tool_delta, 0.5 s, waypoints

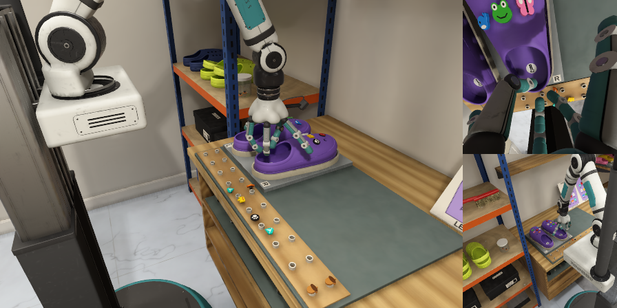R 83 426 786, 0 100 1, -71 0 -71, 26, tips 0 -21 147, 113 -37 129, 12 17 147, -13 17 146, -113 -37 129. Base. Camera 541, -2 49 87, 100 5 0

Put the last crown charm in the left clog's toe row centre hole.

R525637550500501538500t500500500i499500501m500500500r501499500l501501500 B500500500
